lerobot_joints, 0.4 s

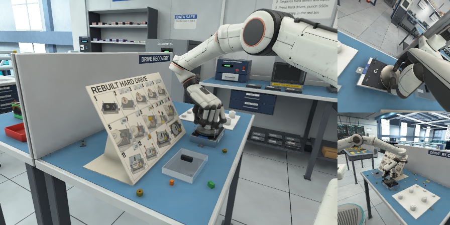R joints 18 64 47 -64 133 110, 615 -261 43, -4 -1 -100, -100 -8 4, 11, tips 23 44 155, 27 88 158, 9 64 89, -15 61 80, -31 59 72. Torso joints 590. Base. Camera 182 433 369, 66 -69 -31, -71 -70 4
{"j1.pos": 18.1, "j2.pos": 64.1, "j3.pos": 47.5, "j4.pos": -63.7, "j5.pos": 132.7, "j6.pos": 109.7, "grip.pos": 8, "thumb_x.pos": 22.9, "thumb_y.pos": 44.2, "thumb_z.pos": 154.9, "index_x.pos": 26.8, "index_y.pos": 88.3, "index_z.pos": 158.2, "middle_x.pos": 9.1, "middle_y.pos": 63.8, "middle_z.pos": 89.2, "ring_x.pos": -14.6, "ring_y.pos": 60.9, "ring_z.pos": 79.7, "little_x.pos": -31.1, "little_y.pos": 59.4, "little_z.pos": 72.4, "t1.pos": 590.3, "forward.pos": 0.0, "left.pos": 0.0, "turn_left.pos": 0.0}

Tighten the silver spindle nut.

{"j1.pos": 18.5, "j2.pos": 65.4, "j3.pos": 45.1, "j4.pos": -64.1, "j5.pos": 135.5, "j6.pos": 109.2, "grip.pos": 0, "thumb_x.pos": 30.6, "thumb_y.pos": 66.1, "thumb_z.pos": 144.0, "index_x.pos": 29.6, "index_y.pos": 64.9, "index_z.pos": 145.1, "middle_x.pos": 9.1, "middle_y.pos": 63.2, "middle_z.pos": 89.8, "ring_x.pos": -15.0, "ring_y.pos": 61.3, "ring_z.pos": 79.5, "little_x.pos": -30.2, "little_y.pos": 59.0, "little_z.pos": 72.8, "t1.pos": 590.1, "forward.pos": 0.0, "left.pos": 0.0, "turn_left.pos": 0.0}
